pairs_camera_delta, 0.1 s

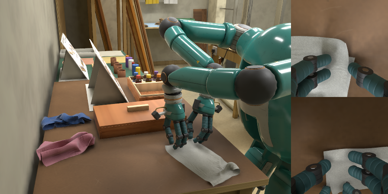R 175 142 1000, -27 96 10, 51 23 -83, 24, tips 0 -21 146, 12 20 147, -12 20 146. L 101 156 970, 6 96 28, -48 -22 85, 23, tips 0 21 145, 12 -19 146, -12 -20 147. Base. Camera 502, 0 -94 -34

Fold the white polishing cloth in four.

R: position x=-1 y=+2 z=+1 grip=+1 thumb thumb_x=+0 thumb_y=+0 thumb_z=+0 index index_x=+0 index_y=+0 index_z=+0 middle middle_x=+0 middle_y=+0 middle_z=+0 | L: position x=+0 y=+2 z=+1 grip=+1 thumb thumb_x=+0 thumb_y=+1 thumb_z=+0 index index_x=+0 index_y=+0 index_z=+0 middle middle_x=+0 middle_y=+0 middle_z=+0 | base forward=+0 left=+0 turn_left=+0.0
